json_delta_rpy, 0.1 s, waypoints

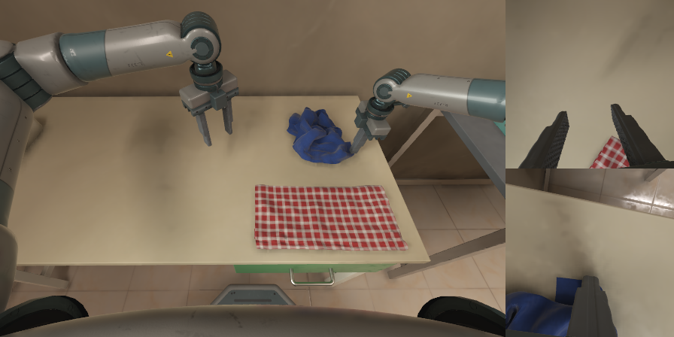R 636 -364 814, 0 1 -100, -100 -5 0, 0. L 563 98 964, 0 0 -100, 64 -77 0, 60. Base. Head 0 55. Camera 128 -1 1422, 57 0 -82, 0 -100 0

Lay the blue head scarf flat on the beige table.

{"right": {"position": {"x": -0.6, "y": -1.1, "z": 7.3}, "rotation": {"roll": -0.9, "pitch": 0.0, "yaw": -0.5}, "grip": 0.10}, "left": {"position": {"x": 0.8, "y": 0.0, "z": -0.7}, "rotation": {"roll": 0.1, "pitch": 0.0, "yaw": 0.5}}, "base": {"forward": -0.6, "left": 0.0, "turn_left": 0.0}, "head": {"pan": 0.2, "tilt": 0.0}}
